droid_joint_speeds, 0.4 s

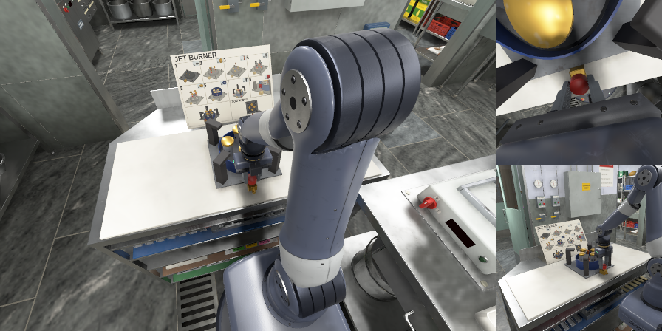R joints -4 21 110 0 49 4, 395 28 67, 0 1 -100, 0 -100 -1, 33. Torso joints 479. Base. Head -14 52. Camera 14 135 647, 60 -15 -79, -24 -97 0

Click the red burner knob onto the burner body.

[0.00, 0.06, 0.03, 0.00, -0.09, 0.00, 1.00, 0.000, 0.000, 0.000, 0.000, 0.00, 0.00]
